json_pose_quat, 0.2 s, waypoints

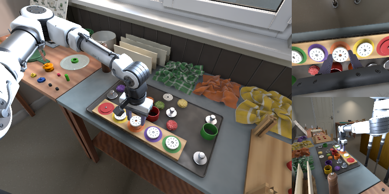R 560 -154 58, 0 0 -100, -8 100 0, 49. Base. Camera 247 -352 568, 62 32 -72, 49 -87 4
{"arm": {"position": [0.560, -0.154, 0.058], "rotation": [0.001, 0.042, -0.999, -0.001], "gripper": 0.049}, "base": [0.000, 0.000, 0.000]}

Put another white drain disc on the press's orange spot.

{"arm": {"position": [0.561, -0.154, 0.056], "rotation": [0.001, 0.042, -0.999, -0.002], "gripper": 0.046}}
